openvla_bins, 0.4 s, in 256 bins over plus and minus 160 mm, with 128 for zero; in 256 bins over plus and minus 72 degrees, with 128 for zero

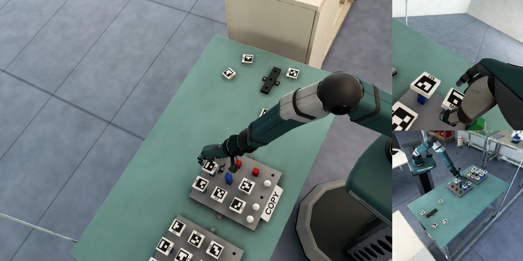R 54 136 1276, -4 67 74, -87 -38 30, 39, tips 15 10 124, 15 84 125, 6 43 74. Base. Camera 1322, -15 -45 -88

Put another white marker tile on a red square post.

183 77 165 142 130 121 104 128 128 128 128 128 128 128 128 128 128 128 128
